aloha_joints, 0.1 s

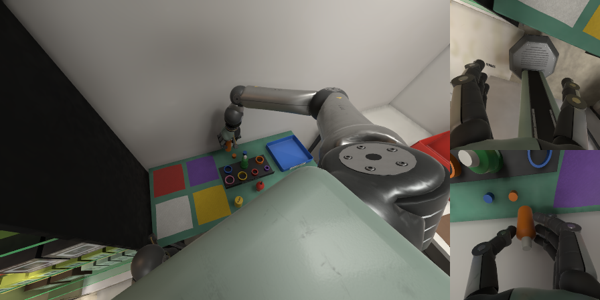R joints 57 55 -73 93 -71 -27 46, 537 -352 132, 19 -5 -98, 27 96 1, 30, tips 0 -23 145, 23 22 146, 0 25 147, -23 22 146. L joints -15 32 -54 134 28 -101 123, 211 106 102, 0 0 -100, 0 -100 0, 126, tips 0 76 145, 23 -74 147, 0 -74 147, -23 -74 147. Torso joints 869. Base. Camera 108 -46 806, 48 -32 -82, -55 -83 0
[-0.258, 0.551, -0.947, 2.343, 0.481, -1.767, 2.145, 1.00, 0.000, 0.076, 0.145, 0.023, -0.074, 0.147, 0.000, -0.074, 0.147, -0.023, -0.074, 0.147, 0.998, 0.968, -1.280, 1.628, -1.248, -0.464, 0.800, 0.24, 0.000, -0.023, 0.145, 0.023, 0.022, 0.146, 0.000, 0.025, 0.147, -0.023, 0.022, 0.146, 0.869, 0.000, 0.000, 0.000]

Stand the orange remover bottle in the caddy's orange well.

[-0.258, 0.551, -0.946, 2.343, 0.482, -1.766, 2.144, 1.00, 0.000, 0.076, 0.145, 0.023, -0.074, 0.147, 0.000, -0.074, 0.147, -0.023, -0.074, 0.147, 0.954, 1.093, -1.261, 1.685, -1.193, -0.418, 0.732, 0.12, 0.000, -0.021, 0.145, 0.023, 0.022, 0.146, 0.000, 0.021, 0.146, -0.023, 0.022, 0.146, 0.869, 0.000, 0.000, 0.000]
